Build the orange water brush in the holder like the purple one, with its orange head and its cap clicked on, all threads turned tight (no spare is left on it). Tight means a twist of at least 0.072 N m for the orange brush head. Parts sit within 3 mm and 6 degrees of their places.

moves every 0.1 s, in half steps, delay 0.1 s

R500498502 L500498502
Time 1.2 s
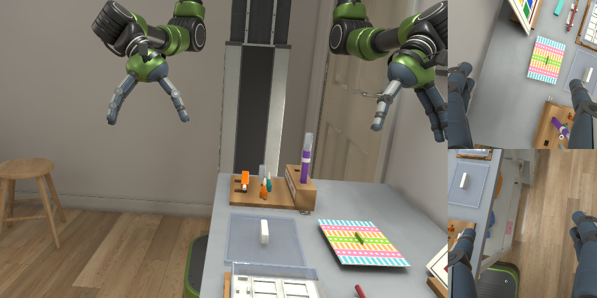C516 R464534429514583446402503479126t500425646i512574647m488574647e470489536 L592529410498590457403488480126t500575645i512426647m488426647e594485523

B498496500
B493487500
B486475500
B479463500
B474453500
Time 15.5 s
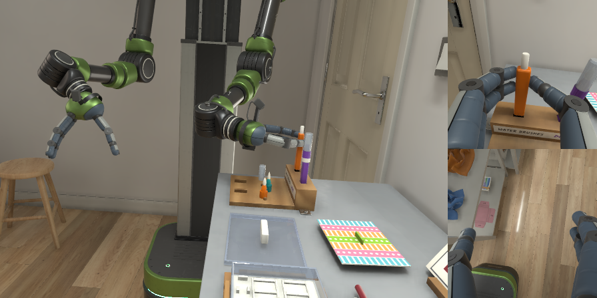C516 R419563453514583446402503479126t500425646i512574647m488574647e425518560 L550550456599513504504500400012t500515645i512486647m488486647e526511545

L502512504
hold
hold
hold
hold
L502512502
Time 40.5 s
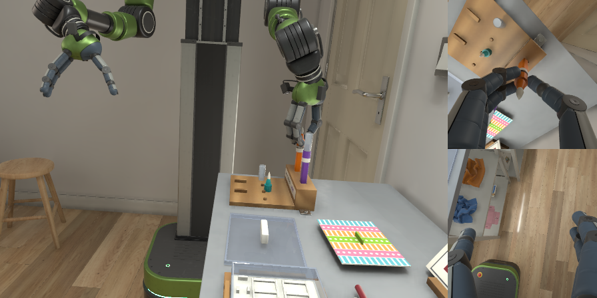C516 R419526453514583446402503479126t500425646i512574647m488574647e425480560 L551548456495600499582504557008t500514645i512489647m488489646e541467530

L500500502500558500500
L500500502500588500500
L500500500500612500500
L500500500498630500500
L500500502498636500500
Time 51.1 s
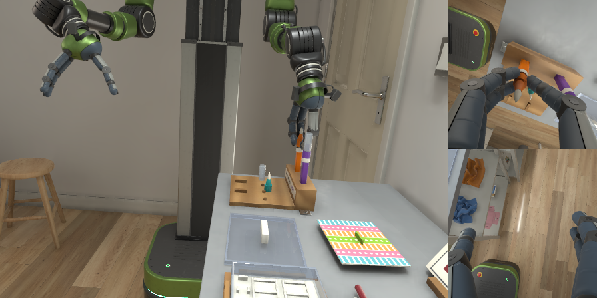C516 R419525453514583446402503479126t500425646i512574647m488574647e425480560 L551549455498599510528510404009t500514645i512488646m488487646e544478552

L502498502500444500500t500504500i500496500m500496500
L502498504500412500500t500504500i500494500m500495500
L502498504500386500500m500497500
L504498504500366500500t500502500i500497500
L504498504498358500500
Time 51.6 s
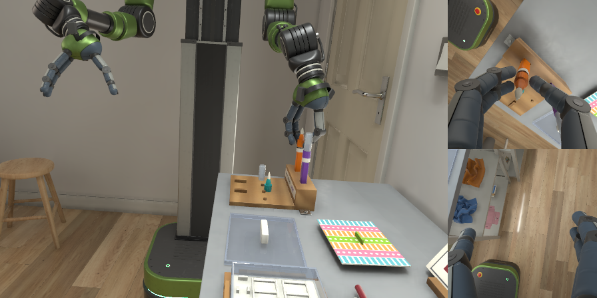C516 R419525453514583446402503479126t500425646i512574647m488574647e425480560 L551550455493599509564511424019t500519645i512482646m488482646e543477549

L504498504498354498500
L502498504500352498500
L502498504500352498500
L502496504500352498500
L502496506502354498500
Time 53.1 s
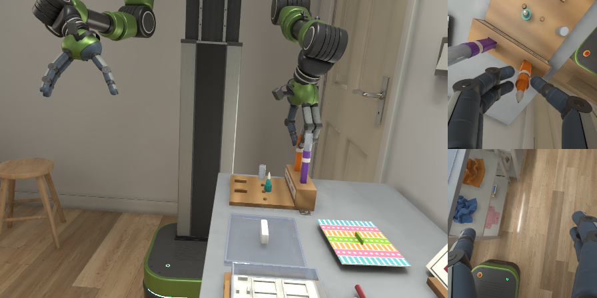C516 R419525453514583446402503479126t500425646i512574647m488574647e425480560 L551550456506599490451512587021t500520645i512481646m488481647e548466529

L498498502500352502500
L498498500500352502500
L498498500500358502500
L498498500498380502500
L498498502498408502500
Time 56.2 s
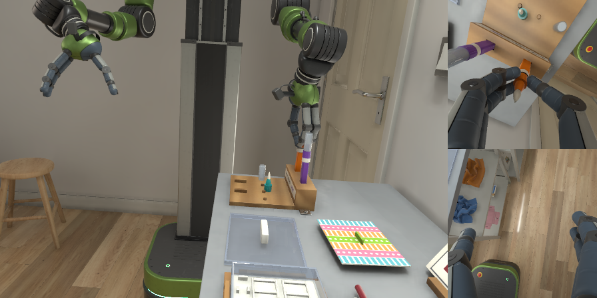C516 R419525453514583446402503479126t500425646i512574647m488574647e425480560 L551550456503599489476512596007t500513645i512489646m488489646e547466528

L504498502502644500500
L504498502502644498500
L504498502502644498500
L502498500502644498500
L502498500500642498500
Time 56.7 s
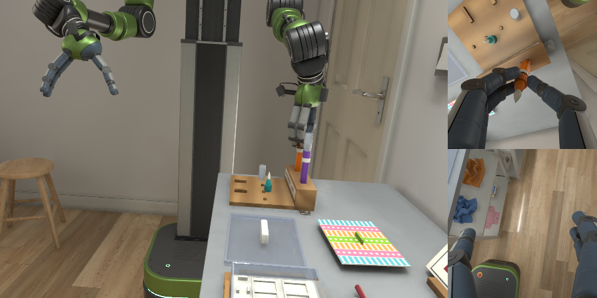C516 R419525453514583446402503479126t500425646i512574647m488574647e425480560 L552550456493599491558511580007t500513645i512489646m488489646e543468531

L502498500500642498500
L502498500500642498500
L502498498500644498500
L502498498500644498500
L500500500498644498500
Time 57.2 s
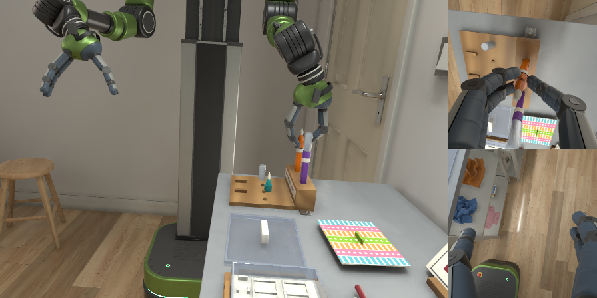C516 R419525453514583446402503479126t500425646i512574647m488574647e425480560 L552550455489599502599511488007t500513645i512489646m488489646e542474541

L500500500498642500500
L500498500498638500500
L500498498498616500500
L502498500496590498500
L502498498496556498500
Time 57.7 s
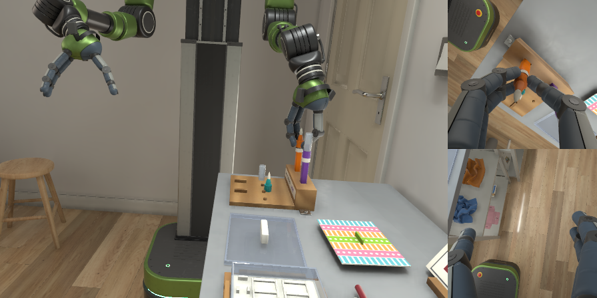C516 R419525453514583446402503479126t500425646i512574647m488574647e425480560 L551550455494599510556512418007t500513645i512489646m488489646e543477550

hold
hold
hold
hold
hold
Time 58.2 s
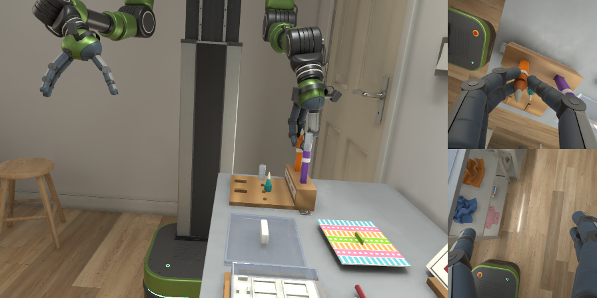C516 R419525453514583446402503479126t500425646i512574647m488574647e425480560 L551550455498600510527510404007t500513645i512489646m488489646e544478552

Lt500494498i500504499m500505499
L500498504500498500500t500498499i500501499m500502499
L500498504500492500500t500501500i500499500m500499500
L500498504500484500500t500502500i500498500m500498500
L502498502500466500500t500503500i500497500m500497500
L502498502500444500500t500504500i500496500m500496500
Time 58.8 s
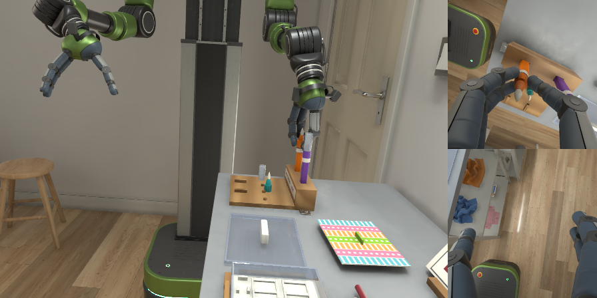C516 R419525453514583446402503479126t500425646i512574647m488574647e425480560 L551550455497599510532510406011t500515645i512487646m488487647e544478552

L502498504500412500500t500505500i500494500m500494500
L502500504500384500500t500503500m500496500
L502498504500366500500
L504498502498358498500
L504498504498354498500
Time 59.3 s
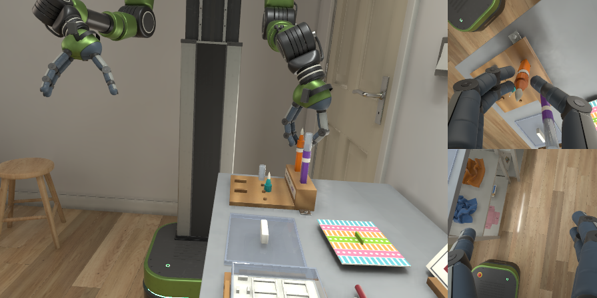C516 R419525453514583446402503479126t500425646i512574647m488574647e425480560 L551550456491599507583511445021t500520645i512481646m488482647e543476548

L502498504498352498500
L502496504500352498500
L502496506500352498500
L502496506502354498500
L500498506502354500500
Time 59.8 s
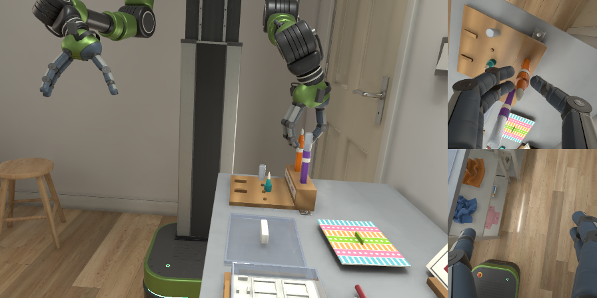C516 R419525453514583446402503479126t500425646i512574647m488574647e425480560 L551550456490599495591511539021t500520645i512481646m488482647e542472537

L500498506502354500500
L498498506502354500500
L498496506502354500500
L498496504502352500500
L498496502500352500500
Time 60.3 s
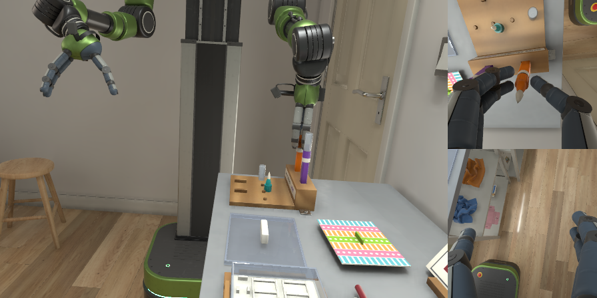C516 R419525453514583446402503479126t500425646i512574647m488574647e425480560 L551550456498599489518511598021t500520645i512481646m488482647e545466528

L498498504500352500500
L498498502500354500500
L498498504500354502500
L498498500500354502500
L498498502500352502500
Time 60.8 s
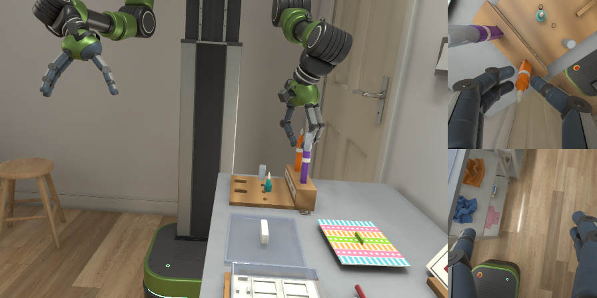C516 R419525453514583446402503479126t500425646i512574647m488574647e425480560 L551550456509599492428512568021t500520645i512481646m488482647e548467530

L498498500500352502500
L498498500500356502500
L498498500498380504500
L498498500498408502500
L498498502498444502500
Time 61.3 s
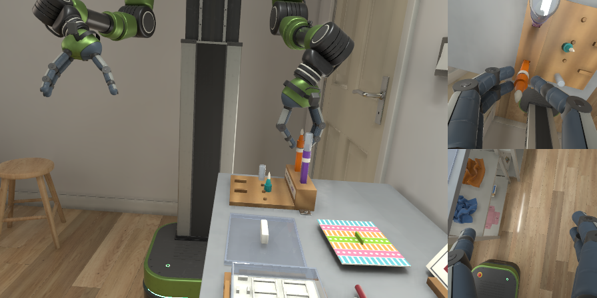C516 R419525453514583446402503479126t500425646i512574647m488574647e425480560 L551550455511599502402511483021t500520645i512481646m488482647e549473540

hold
hold
hold
hold
hold
Lt500496500i500505500m500506500
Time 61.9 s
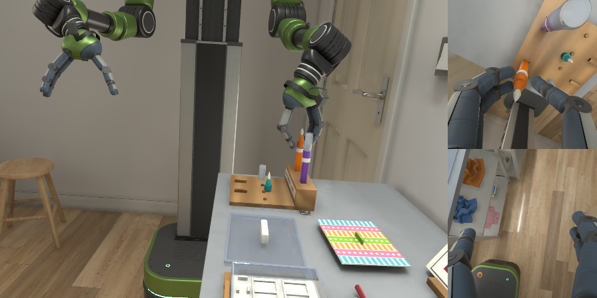C516 R419525453514583446402503479126t500425646i512574647m488574647e425480560 L550550455510599504407511465021t500520645i512481646m488482647e548474543

L500498502500502500500
Lt500496500m500506500
L500498502500504500500t500496500i500505500m500506499
L500498502500506500500t500496500i500505500m500506499
L500498504500508500500t500501500i500505500m500501499
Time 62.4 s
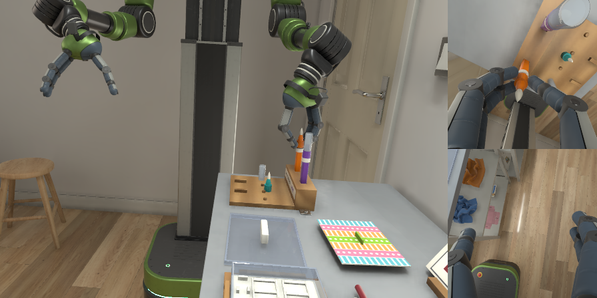C516 R419525453514583446402503479126t500425646i512574647m488574647e425480560 L550550455510599503406511467011t500515645i512487647m488488647e548474543

L500498504500516500500t500501500i500505500
L500500504500526500500t500497499i500501499m500503499
L500500504500548500500t500492498i500502499m500505499
L500500504500572500500t500491497i500502498m500506498
L500498504500598500500i500504498
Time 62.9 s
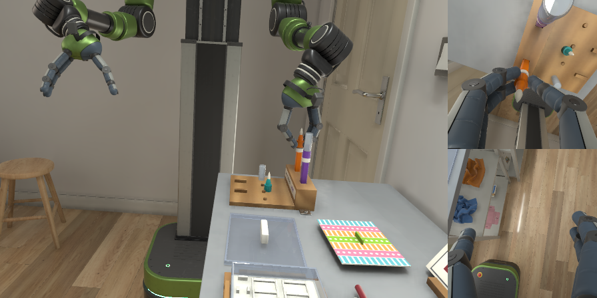C516 R419525453514583446402503479126t500425646i512574647m488574647e425480560 L550550456511599502402511484008t500514645i512489647m488488647e549474542

L500498506500620500500t500494498m500506498
L500498506502634500500t500495498
L502498506502640500500t500494498i500505498m500506498
L502498506502642500500m500507497
L502498506502642502500t500493497i500506498m500508497
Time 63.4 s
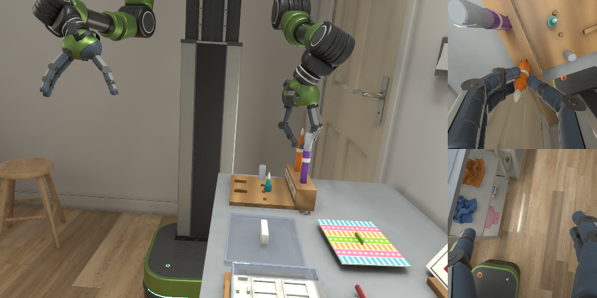C516 R419525453514583446402503479126t500425646i512574647m488574647e425480560 L551550456509599493422512561007t500513645i512489646m488489647e549469533

L502498504502642502500t500492497
L502498504502642500500
L504498504502642500500
L502498504502642500500
L504498502502642500500
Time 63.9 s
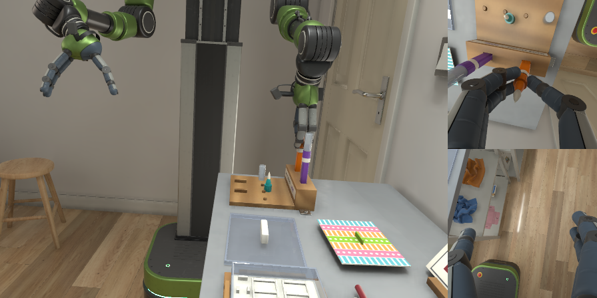C516 R419525453514583446402503479126t500425646i512574647m488574647e425480560 L551550456499599489505511599007t500513645i512489646m488489647e546466527

L504498502502644498500
L504498502502644498500
L502498500500644498500
L502498500500644498500
L502498500500644498500
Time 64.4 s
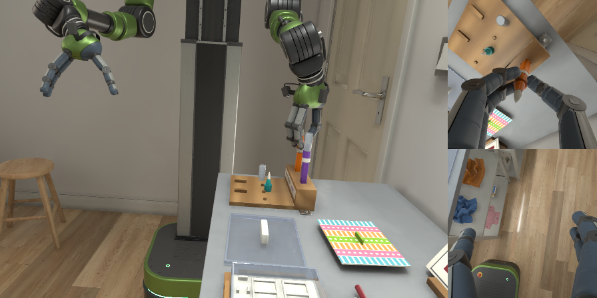C516 R419525453514583446402503479126t500425646i512574647m488574647e425480560 L552550456490599494584511553007t500513645i512490646m488489647e543469532

L502498500500644498500
L502498500500642498500
L502498500500642498500
L500498500500642500500
L500500500498642500500
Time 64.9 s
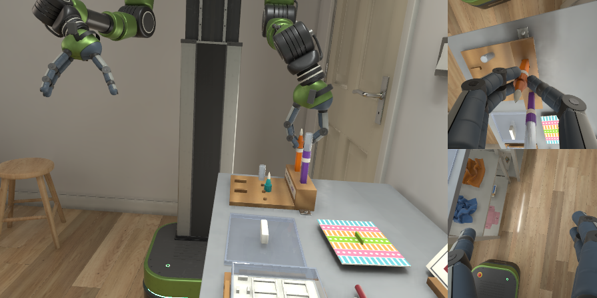C516 R419525453514583446402503479126t500425646i512574647m488574647e425480560 L551550455490599505591511460007t500513645i512489646m488489647e542475543

L500498498498638500500
L500498498496618498500
L500498498496590498500
L502498500496556498500t500494498i500505498m500507498
Lt500495498i500504498m500506498
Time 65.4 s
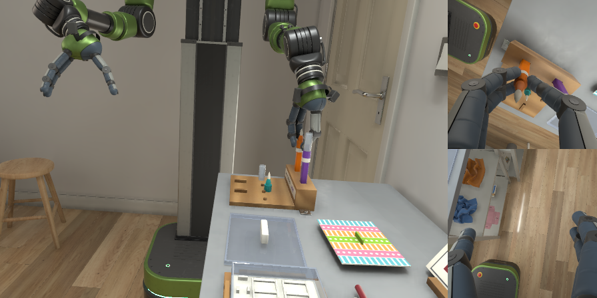C516 R419525453514583446402503479126t500425646i512574647m488574647e425480560 L551550455497599510534511407007t500513645i512489646m488489647e544478551

L502498502
hold
Li500504499
hold
Lt500496499i500503499m500504498
Lt500499500i500501500m500501500
L500498502500498500500t500501500i500499500m500499500
L500500502500492500500t500502500i500498500m500498500
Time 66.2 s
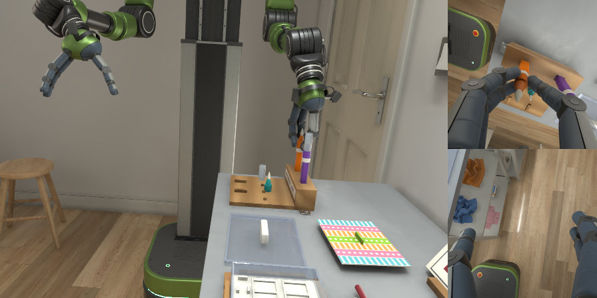C516 R419525453514583446402503479126t500425646i512574647m488574647e425480560 L551550455498599510527510404008t500514645i512489647m488488647e544478552

L500500502500484500500t500503500i500497500m500497500
L502500502500466500500t500504500i500496500m500496500
L502498504500444500500t500504500i500494500m500493500
L502498504500412500500m500495500
L502498506500386500500
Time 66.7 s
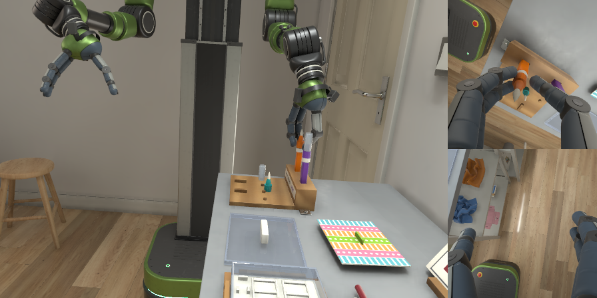C516 R419525453514583446402503479126t500425646i512574647m488574647e425480560 L552550455495599509546510412019t500519645i512484647m488483647e544478551

L502498504500366500500
L504496502498356500500
L504498502500354498500
L504498504500352498500
L502498504500352498500
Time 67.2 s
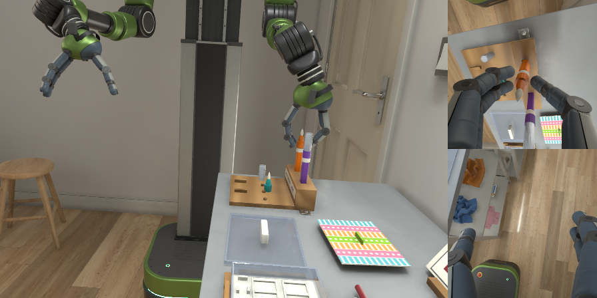C516 R419525453514583446402503479126t500425646i512574647m488574647e425480560 L551550456489599502597512481021t500520645i512481647m488481647e542475544

L502496506500352498500
L500496506500354498500
L500496506502354498500
L500498506502354498500
L500498506502354500500
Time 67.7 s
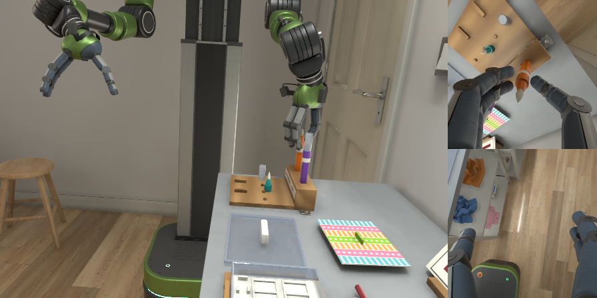C516 R419525453514583446402503479126t500425646i512574647m488574647e425480560 L551550456492599492569511571022t500520645i512481647m488481647e543469532

L498498506502354500500
L498498504502354500500
L498496502502352500500
L498496504502352500500
L498496502500352502500
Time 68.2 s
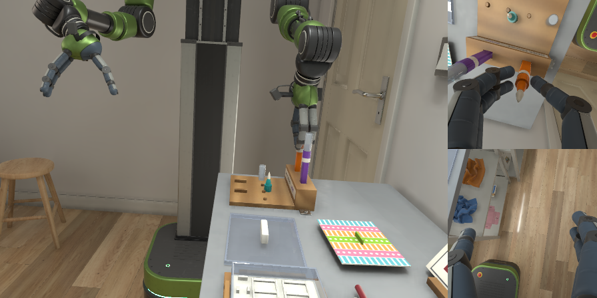C516 R419525453514583446402503479126t500425646i512574647m488574647e425480560 L551550456503599489479511597022t500520645i512481647m488481647e546465527

L498498504500354502500
L496498502500354502500
L496498500500352502500
L496498500500352502500
L498498500500356502500
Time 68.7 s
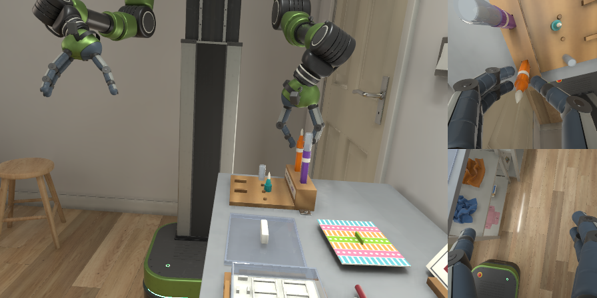C516 R419525453514583446402503479126t500425646i512574647m488574647e425480560 L551550455511599496407512535022t500520645i512481647m488481647e549469533

L500498502500380502500
L498498502498408502500
L500498502498444502500
hold
L500498500
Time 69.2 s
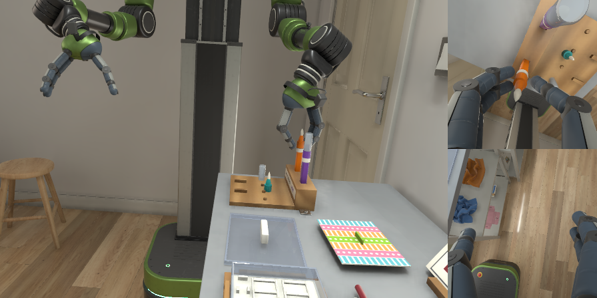C516 R419525453514583446402503479126t500425646i512574647m488574647e425480560 L550550455510599504406510468022t500520645i512481647m488481647e549474542

hold
hold
hold
L500498504500502498500t500496500i500504500m500505500
Lt500495500i500505500m500506500
Lt500495500i500505500m500506500
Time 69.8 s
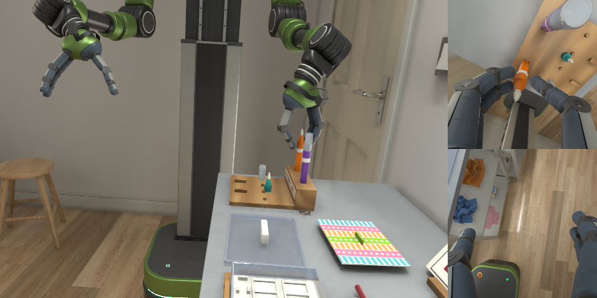C516 R419525453514583446402503479126t500425646i512574647m488574647e425480560 L550550455510599504407511466018t500518645i512483647m488483647e548474543

L498500502500504500500t500495500i500505500m500506499
L498500502500506500500t500495500i500505500m500506499
L500498502500508500500t500499500i500505500m500501500
L500498502500516500500t500498499i500501499m500502499
L500498504500526500500t500492496i500506497m500507497
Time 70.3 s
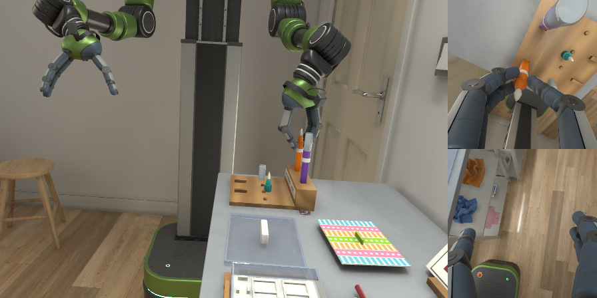C516 R419525453514583446402503479126t500425646i512574647m488574647e425480560 L550550455510599503406511469009t500514646i512488647m488487647e548474543

L500498504500548500500t500485493i500510495m500512495
L500498504500570500500
L500498504500598500500
L500498506500620500500t500488495
L502498506502634500500
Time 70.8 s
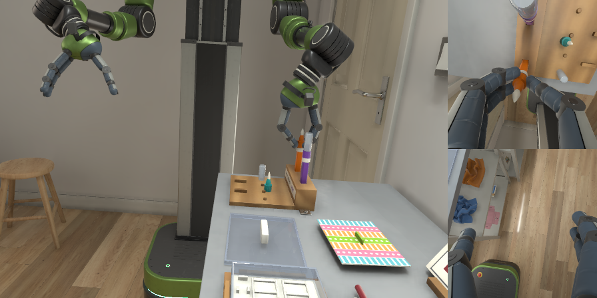C516 R419525453514583446402503479126t500425646i512574647m488574647e425480560 L550550456511599499401512510006t500512644i512489646m488488646e549472539

L502498506502640500500i500510496m500511495
L502498506502642500500t500486494i500512496m500513495
L502498506502642502500t500484493i500513495m500514494
L502498506502642500500t500483492i500514494m500515493
L502498504504642500500
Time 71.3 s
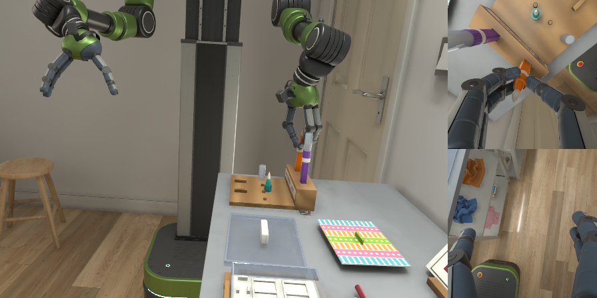C516 R419525453514583446402503479126t500425646i512574647m488574647e425480560 L551551456506599490450512586005t500512644i512489646m488489646e548467530

L502496504502642500500
L502496504504642500500
L504498502502644500500
L504498502502644498500
L504498500502644498500
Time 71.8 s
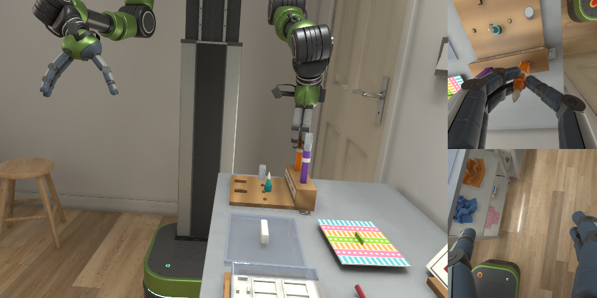C516 R419525453514583446402503479126t500425646i512574647m488574647e425480560 L551551456495599490542511590005t500512644i512489646m488489646e544466528

L502498500502644498500
L502498500502644498500t500486494i500511495m500513495
L502498500500644498500t500489496i500509496m500510496
L502498498500642498500t500488495i500510496m500511496
L500498498500642498500t500486494i500512495m500512495
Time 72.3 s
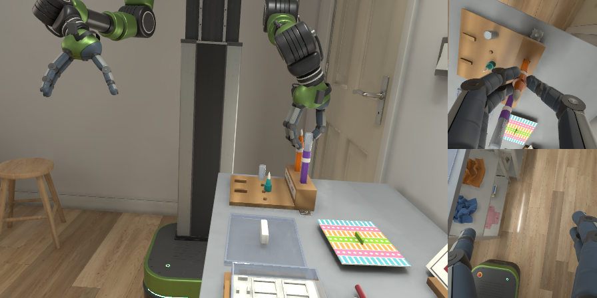C516 R419525453514583446402503479126t500425646i512574647m488574647e425480560 L552551456490599499598511517006t500512645i512489646m488490646e542471537

L498498498500644500500t500483492i500513495m500513495
L498498500500644500500t500482491i500515493m500510495
L498498502498644500500i500516493m500506497
L498498502498638500500i500518492m500503498
L498498504498618500500i500521491m500500501
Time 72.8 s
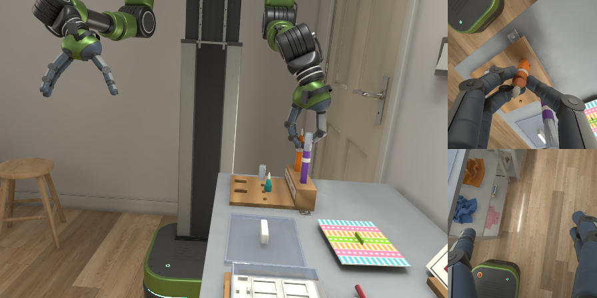C516 R419526453514583446402503479126t500425646i512574647m488574647e425480560 L551551455493599509570511429002t500511644i512485647m488498643e542476547

L498498502498590500500
L500498504498556500500i500521490m500497502
hold
hold
Li500522490m500495503
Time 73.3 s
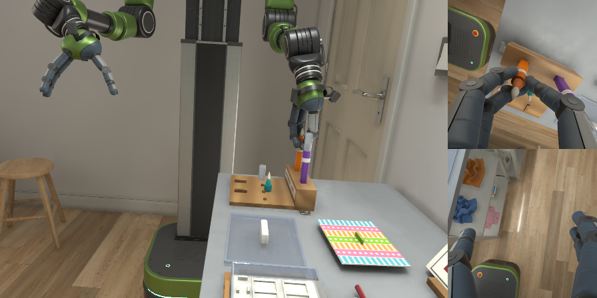C516 R419526453514583446402503479126t500425646i512574647m488574647e425480560 L551550455499600510528510404000t500510644i512486647m488500642e544478551

hold
hold
Lt500488495i500518492m500495502
Lt500496499i500506498m500499501
Lt500501500i500499500m500499500
Lt500502500i500498500m500498500
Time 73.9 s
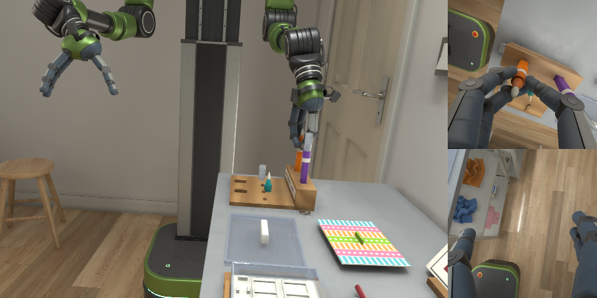C516 R419526453514583446402503479126t500425646i512574647m488574647e425480560 L551550455499600510527510404000t500510644i512485648m488500642e544478552

Lt500503499i500498499m500496500
L500500504500500502500t500504500i500497500m500494501
Lt500509501i500494499m500481504
Li500496499m500476505
Li500499499m500476505
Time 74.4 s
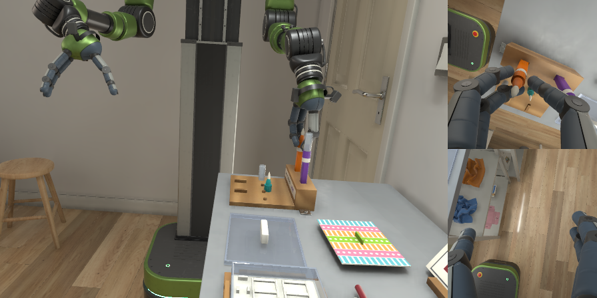C516 R419526453514583446402503479126t500425646i512574647m488574647e425480560 L551550455498600510527510404014t500518645i512479647m488493643e544478552

Lm500482503
Lm500497501
Lm500504500
hold
Lm500504500
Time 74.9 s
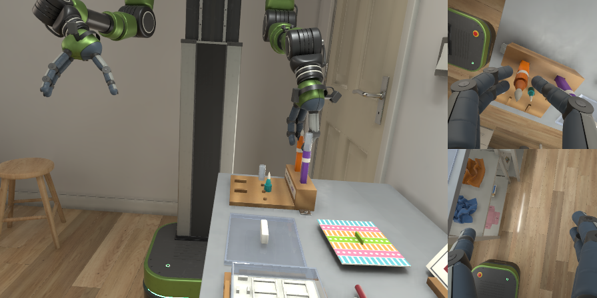C516 R419525453514583446402503479126t500425646i512574647m488574647e425480560 L551551455498599510527510404027t500521645i512479647m488475647e544478552

hold
hold
hold
hold
hold
